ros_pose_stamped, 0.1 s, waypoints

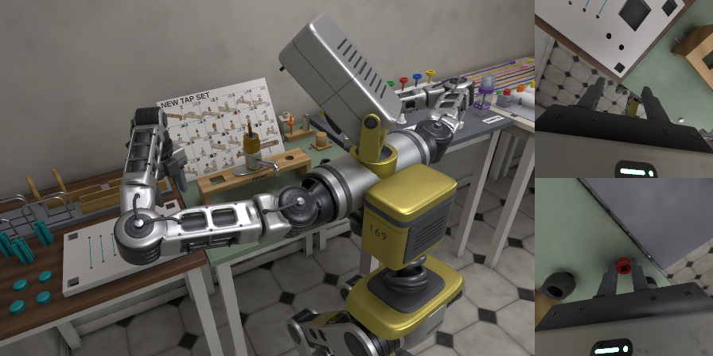R 346 -285 798, 1 0 -100, -65 -76 0, 23. L 359 380 980, 0 0 -100, 29 -96 0, 65. Base. Camera -442 565 1535, 71 -42 -56, -56 -83 -8
right_pose: {position: {x: 0.3455, y: -0.2849, z: 0.7979}, orientation: {x: -0.939, y: 0.344, z: -0.003, w: 0.001}}
right_gripper: {position: 0.0235}
left_pose: {position: {x: 0.3594, y: 0.3797, z: 0.9803}, orientation: {x: 0.990, y: 0.145, z: 0.001, w: 0.000}}
left_gripper: {position: 0.0648}
base: {forward: 0.0000, left: 0.0000, turn_left: 0.000}

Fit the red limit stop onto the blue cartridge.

right_pose: {position: {x: 0.3663, y: -0.2188, z: 0.8690}, orientation: {x: -0.955, y: 0.296, z: -0.004, w: 0.001}}
right_gripper: {position: 0.0132}
left_pose: {position: {x: 0.3597, y: 0.3794, z: 0.9813}, orientation: {x: 0.989, y: 0.146, z: 0.000, w: -0.001}}
base: {forward: 0.0005, left: 0.0001, turn_left: 0.000}
